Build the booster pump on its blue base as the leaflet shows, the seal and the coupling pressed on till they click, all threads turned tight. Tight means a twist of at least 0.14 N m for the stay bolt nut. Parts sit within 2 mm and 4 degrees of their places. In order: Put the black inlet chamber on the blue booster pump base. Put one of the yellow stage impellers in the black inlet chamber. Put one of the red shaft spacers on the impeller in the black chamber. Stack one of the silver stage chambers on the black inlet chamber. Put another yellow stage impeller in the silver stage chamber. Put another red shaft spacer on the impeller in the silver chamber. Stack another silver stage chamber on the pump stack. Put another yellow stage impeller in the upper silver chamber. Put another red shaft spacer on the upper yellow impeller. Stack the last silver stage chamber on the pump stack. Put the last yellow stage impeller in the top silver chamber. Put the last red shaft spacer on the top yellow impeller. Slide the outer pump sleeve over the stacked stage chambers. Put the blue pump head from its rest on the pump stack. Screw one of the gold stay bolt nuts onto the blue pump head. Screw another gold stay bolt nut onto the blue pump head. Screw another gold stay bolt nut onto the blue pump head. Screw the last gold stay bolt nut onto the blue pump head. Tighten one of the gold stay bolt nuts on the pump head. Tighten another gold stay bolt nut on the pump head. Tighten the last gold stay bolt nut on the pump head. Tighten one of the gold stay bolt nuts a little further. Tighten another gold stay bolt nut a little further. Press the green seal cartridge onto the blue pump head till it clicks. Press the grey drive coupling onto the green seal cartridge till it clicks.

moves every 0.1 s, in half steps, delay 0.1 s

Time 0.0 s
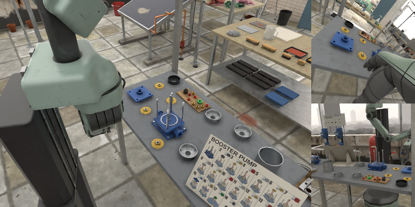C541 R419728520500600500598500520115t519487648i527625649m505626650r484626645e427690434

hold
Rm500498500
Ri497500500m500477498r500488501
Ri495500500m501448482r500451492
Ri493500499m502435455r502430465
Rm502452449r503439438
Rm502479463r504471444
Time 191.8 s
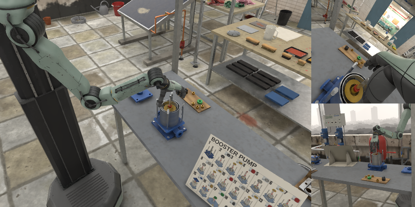C541 R519698500500600504577497564115t519482644i527631646m505631647r484631643e421677471

R500436500
R500456500
R500476500
hold
hold
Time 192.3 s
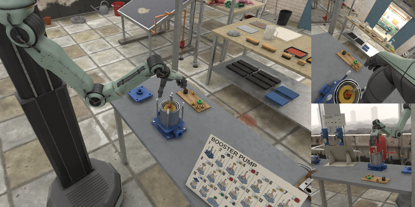C541 R519688500500600504577498564115t519482644i527631646m505631647r484631643e425675471

hold
Rt506504502i500502499
Rt538526504i502508496m500508499r499503499
Rt568563491i504523487m500524495r498516494
Rt567596467i506533478m500538488r496527487
Rt525609446i506531475m500537482r495533479
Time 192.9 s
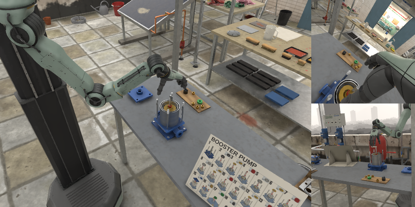C541 R519688500499600504577498564108t573520645i530646638m505647645r483641640e425675471

Rt483586452r496521486
Rt472548472i502509489m501512489r498512490
Rt482516492i501507492m501504496r499504496
Rt494498506i502496504m500478514r500493506
Rt492487516i502480517m500410521r503438524
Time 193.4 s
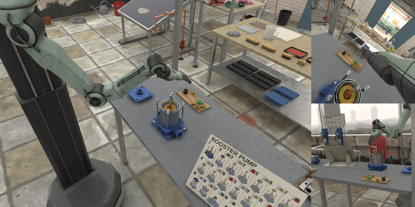C541 R519688500499600504577498564033t571621592i535671618m506675630r478668622e425675471

Rt483479520i503474522m501374477r507385495
Rt472477516i501471519m501400435r508391447
Rt478485508m501457432r502440428
Rt487492502r500487453
Rt496496500i500494502m500501491r501500488
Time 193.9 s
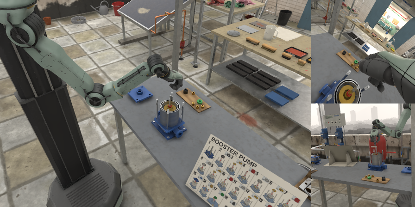C541 R519688500499600504577498564000t542596613i537635644m507548580r486545575e425675471

Rt500497501r501500495
R502502489500496502500t500498501m500500499
R506504470503490505500t500499500
R511506455506482507500
R513510446506476511500
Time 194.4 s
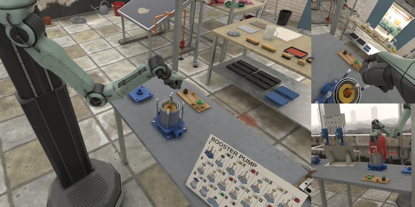C541 R520688496497600506573499568000t541593613i537632645m507549577r487545571e428672467

R512512448507474513500
R511512457507474515500
R509512467505474515500
R508510478505474513500
R505510487504478511500
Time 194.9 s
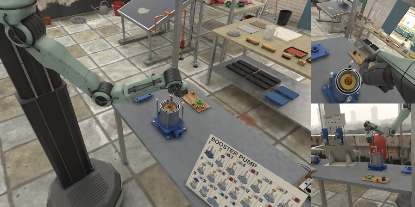C541 R522692484482598509553502585000t541593613i537632645m507548577r487545570e441662460

R503506493502484508500
R500504498501492504500
R498502500500496502500
hold
hold
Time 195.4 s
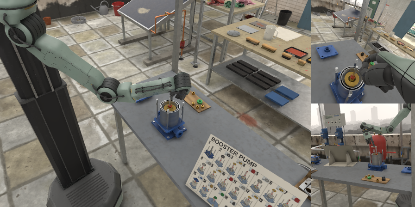C541 R522693483475596509543503590000t541593613i537632645m507548577r487545570e445657459

hold
R500524502
R503550503
R501562504498502500500
R500562502
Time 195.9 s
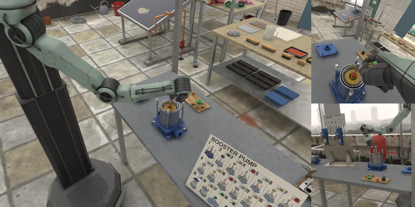C541 R522702483475596508544504590000t541593613i537632645m507548577r487545570e443659459

R500560502
R500556502
R500542502
R502528500
R502516500
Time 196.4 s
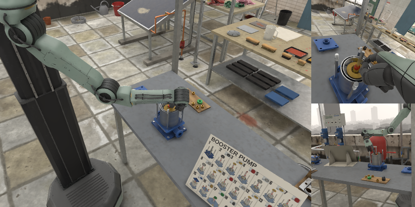C541 R523715484475596508544504590000t541593613i537632645m507548577r487545570e443660460

R502508500
R502502502
R505500503
hold
R502500502
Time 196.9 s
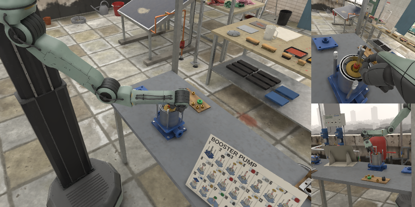C541 R524717484475597508544504590000t541593613i537631645m507548577r487545570e444659460

R504500501i499501500
R505500503
hold
Ri499502499
R497498497i499503499
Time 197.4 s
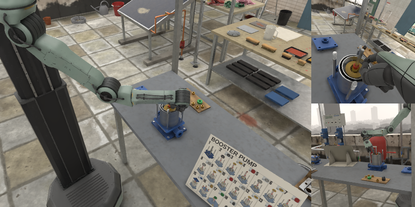C541 R524716484475597508544504590000t541593613i537630646m507548577r487545570e444658460

R492496493
R491486496
R493478497i500499500
R496484499
hold
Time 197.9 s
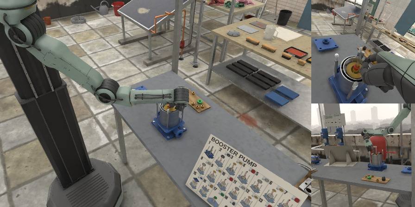C541 R523713483476597508544504590000t541593613i537632645m507548577r487545570e442660460

R500500500
hold
R500496500
R498476500
R498454500
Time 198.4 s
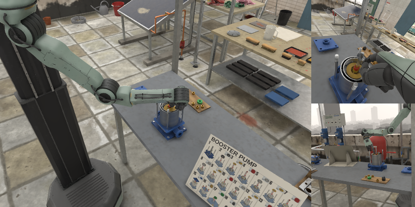C541 R522711483475597508544504590000t541593613i537632645m507548577r487545570e442660460

R500434500
R500422500
R500418500
R500424500
R500438500
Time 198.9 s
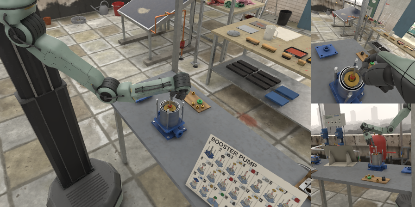C541 R522690484476597508544504590000t541593613i537632645m507548577r487545570e445657459

R500456500
R500478500
hold
hold
hold
hold
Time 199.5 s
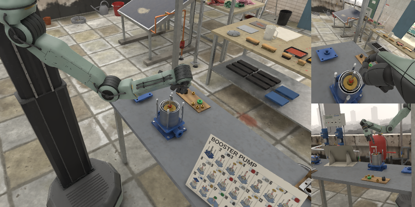C541 R522684484475597508544504590000t541593613i537632645m507548577r487545570e446655459

Rt500492510i499499501m500499505
Rt496467529i497497503m500500527r500501502
Rt489433537i495495504m500530562r500502505
Rt484415526i495494503m501569565r500502507
Rt483428509m501568543r500502507
Rt487455497m501546511
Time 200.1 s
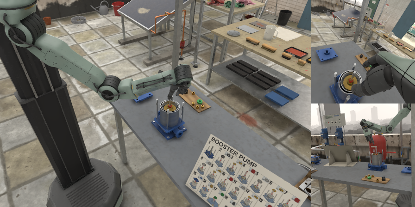C541 R522684484475597508544504590086t527509652i531624650m507604650r487547577e446655459

Rt493478496m501522500
hold
Rt499500500i500501500m500501500
R491506516500504498500t500507501i500497500m500491500
R476518540499512496500t500510501i500494500m500488500
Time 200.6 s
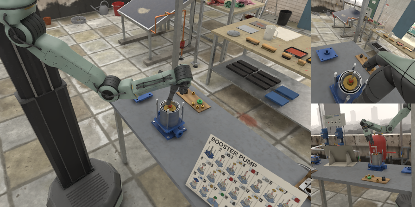C541 R522685485476597508545504589112t520491649i530622650m508620650r487548579e445657460

R460532564499520496500t500511500i500491500m500489500
R451538580497524495500t500510500i500490500m500490500
R449542586497526495500t500510500i500490500m500489500
R449542586497526495500t500511500i500489500m500489500
R448544585497526495500t500511500i500490500m500495500
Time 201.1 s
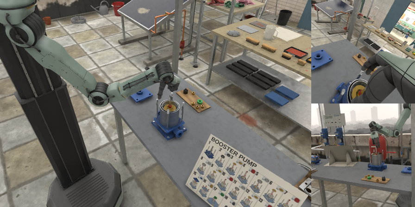C541 R510695506483598510565503576078t520507649i530606650m508603650r487548579e425674471

R451544586497526495500t500503500i500491500m500495500
R449542586497526495500t500502500i500496500
R449542586497526495500t500499500i500501500m500499500
R449542586497526495500t500513499i500496500m500494499r500501498
R451542586497526495500t499500500i500499500m500499500r500501500
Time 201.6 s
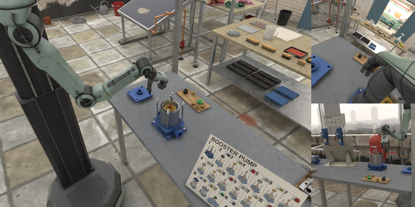C541 R496707531491599510582502557065t520514649i530599650m508598650r487548579e404685480

R451542586495526495500t500501500m500499500
R449542586495524495500t500496500m500503500
R449544586497520497500
R451544586498518498500m500501500
R451544586498518498500
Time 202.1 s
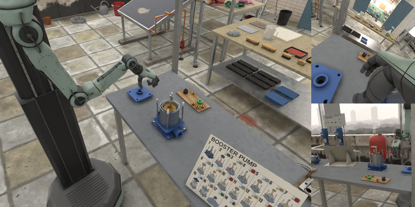C541 R481721557496600506593501536064t520515649i530598650m508598650r487549579e392687486

R453544586497520497500
R454546581495524497500
R455546579493528497500
R466538560493528497500
R480524533495524497500
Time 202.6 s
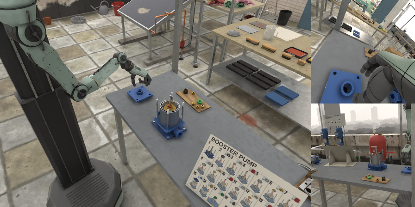C541 R471732576500600501599500514064t520515649i530598650m508598650r487549579e391685498

R492514512498514498500
R498504500500506500500
R500500498
hold
hold
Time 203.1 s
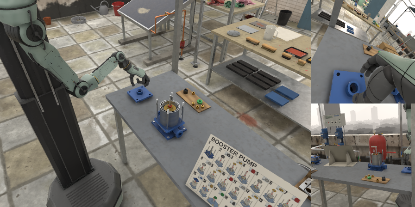C541 R470733577501600500600499507064t520515649i530598650m508598650r487549579e391684500

R500518500
R500544500500500502500
R500558498
R502556500
R500544500
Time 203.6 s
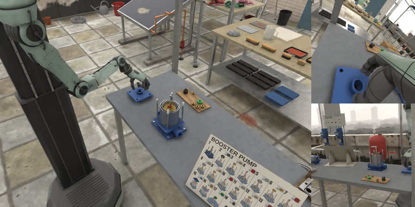C541 R470745577500600500600500507064t520515649i530598650m508598650r487549579e391684500

R500528500
R500516500
hold
hold
Rt500502500i500498500m500498500
Rt500506500i500495500m500495500
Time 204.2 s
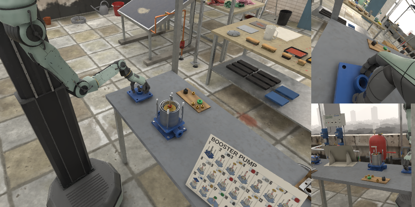C541 R470749578500600500600500507062t520516649i530597650m508597650r487549579e391684500

Rt500509500i500491500m500491500
Rt500511500i500490500m500489500
Rt500511500i500489500m500489500
Rt499500500i500494500m500495500
Rt500499500m500499500
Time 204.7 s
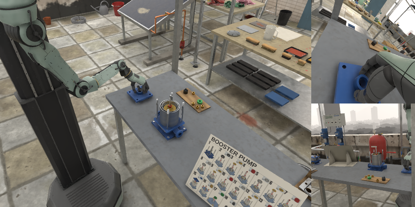C541 R470749578500600500600500507043t520523649i530585651m508586650r487549579e391684500

R500500500t501517496i499492498m500492497r500500499
Rt503534490i499485495m500485494r500500496
Rt504544484i498479493m499480492
Rt504542485i498480494r500500496
Rt504543485i497478494m499479492r500500497
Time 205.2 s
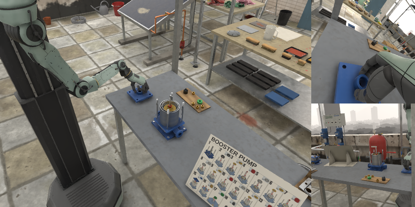C541 R470749578500600500600500507038t520527648i531583650m508584649r487549575e391684500

Rr500500497
Rr499500497
Rt503541485i498479494r499501497
Rt503539486i498480494m500481493r500501497
Rt503537488i498481495m500482494r500501497
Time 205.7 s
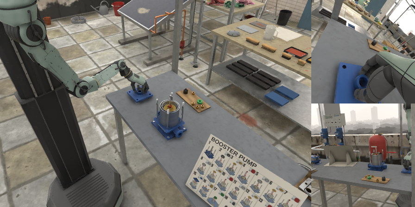C541 R470749578500600500600500507038t520527648i530583650m508584649r486550570e391684500

Rt502536488i498482495r500501497
Rt502536489r500501498
R500492500t502534489i498483495m499483494r500501499
R500464500t502533490
R502432500
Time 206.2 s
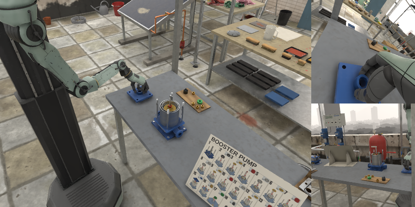C541 R470747577500600500600500507038t520527648i531583650m508585650r486551568e391684500

R507404492t502532490i498484495m500483494
R510388481
R520390469
R528400459
R534410448t503533490i498483496
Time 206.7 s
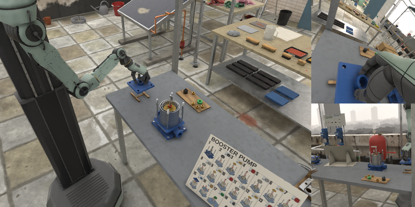C541 R474720571500600500600500507039t519527648i531583650m509585650r486551568e392684498

R540416440
R545426431
R546434427
R547440425
R549444422t503531491i498484496m499483494
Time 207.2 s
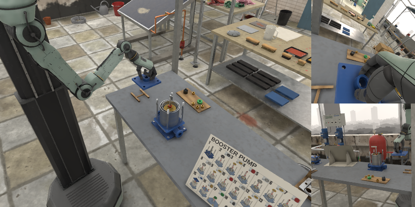C541 R486702552500600501600500507039t519527648i531583650m509585650r486551568e399683495

R551448422t503530492i498485496m499484494
R551450422t503529492
R550450420
R550450418
R552452419t503530491
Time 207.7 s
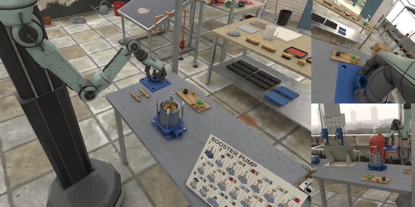C541 R501689530500600501600500507039t520526649i531583650m508585650r486551568e409681490

R552456419t504533490i498484495m499483493
R552458417
R552464415t504535489i498482495m499482493
R552478415498502498500t504537488i498481495m500481493
R549494422t504539487m500480493
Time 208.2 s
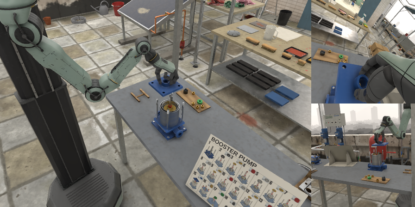C541 R516681507500600500600500507038t520527648i531583650m508584650r486551568e421676482

R530520449500502500500i498480494
R512532477t504538487i498481494
R501522496t503537488i498482495m499481493
Rt503535489i497483495m499482493
Rt503533490i497484496m499483494
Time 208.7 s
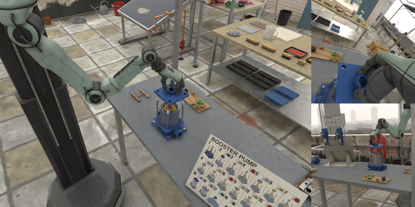C541 R521687499499600500600501506038t520526649i531583650m508584650r486551568e421677479

Rt503532491m499484494
R498494498t503531491i498485496
hold
Rt503530491
R496492501m499485494
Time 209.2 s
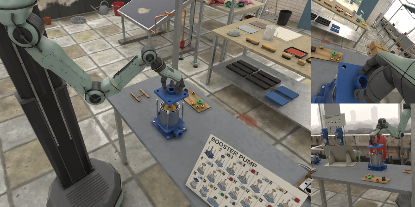C541 R520687499499600500600501506039t520526649i530583650m508584650r486551568e421677479

hold
R498494498t503532491m500484494
hold
Rt503533490i499483495m500483493
R496498499
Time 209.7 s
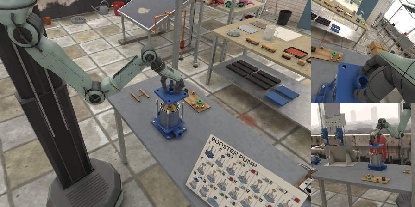C541 R520687499499600500600501506039t520526649i531583650m508584650r486551568e420677479

R494506499
R494520499500500498500
R496536499
R498538498
R498528498
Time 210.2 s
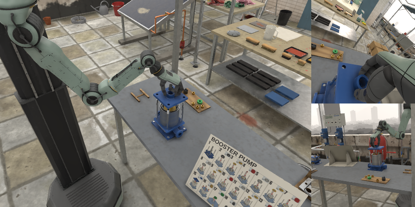C541 R519695499500600500600500506038t520526649i531583650m508584650r486551568e416680478

R498514500
R498502500
hold
hold
hold
R498496500500502500500
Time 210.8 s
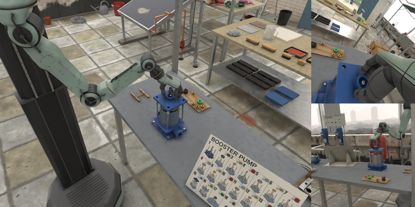C541 R519698499500600500600500506038t520526649i531583650m508584650r486551568e415680478

R498498500
R498502500500502500500
R498502498
R498502498
R500500500
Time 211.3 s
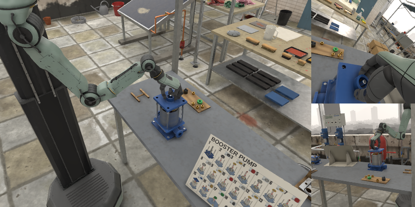C541 R519699499500600500600500504038t520526649i531583650m508584650r486551568e414681478

R500498500
hold
hold
hold
R498500500
R498508500
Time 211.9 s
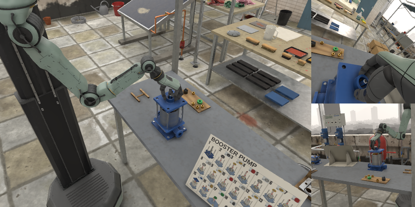C541 R520700499500600500600500504038t520526649i531583650m508584650r486551568e413681478

R498514498
R498516498
R498516500
R498514500
R498510500
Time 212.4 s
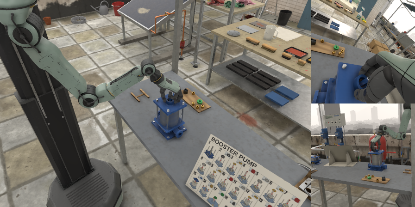C541 R520707499500600500600500504038t520526649i531583650m508584650r486551568e411682477

R498506500
hold
hold
R498500498t502525494i498488497m500488496
Rt501509499i499496499m500496499
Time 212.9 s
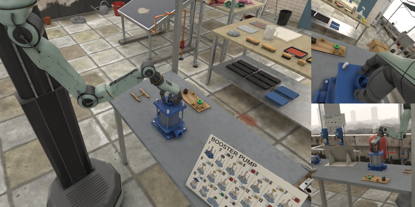C541 R519708499500600500600500504038t520526649i531583650m508584650r486551568e411682477

Rt500499500i500501500m500501500
hold
Ri500501500
R500500500t500500499m500501500
Rt500498500i500503500m500503500
Rt500495500i500507500m500507500r500499503
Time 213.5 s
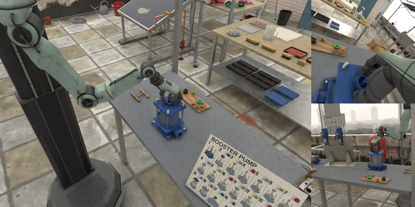C541 R519708499500600500600500504044t520523648i531586650m508587650r486551568e411682477

Rt499493500i500508500m500508500r500498507
Rt499496500m500505500r500497508
Ri499503500r500498508
hold
Rt500501500r500500503
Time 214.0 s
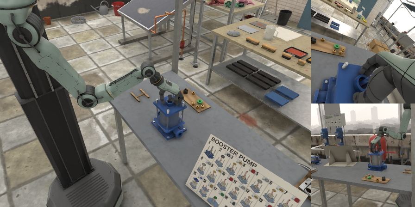C541 R519708499500600500600500504057t520518649i531594650m508594650r486548579e411682477

Rr500500502
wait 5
R502500500
hold
R500500500
hold
R498494500
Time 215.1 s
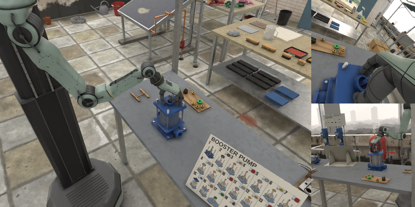C541 R520708499500600500600500504057t520518649i530594650m508594650r486548580e411682477

R500470500
R502444500500502500500t500502500i500498500m500498500
R507424492500504500500t500505500i500494500m500494500
R515418485500504500500t500508500i500491500m500491500
R537448462500504502500t500511500i500489500m500489500
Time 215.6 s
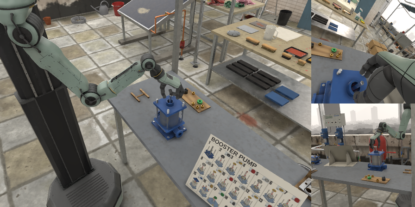C541 R521692498501600500600499502047t520523649i530589650m508589650r486548580e418679478

R557490439500504502500t500509500i500494500m500494500
R565520431t500503500i500495500m500495500
R566536433500502500500t500502500i500498500
R562544436500504498500t500505499i500495499m500495499r500501499
R558546437t499500500i500500499m500499500r500501500
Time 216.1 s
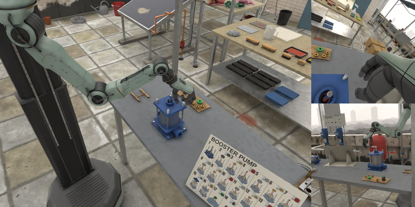C541 R538697480499600500600501499030t520531649i530580650m508580650r486548579e429672472

R559548439t500501500i500501500m500501500
R555552441500502498500r500500501
R545550452502504498500
R532540467
R513522485500502498500
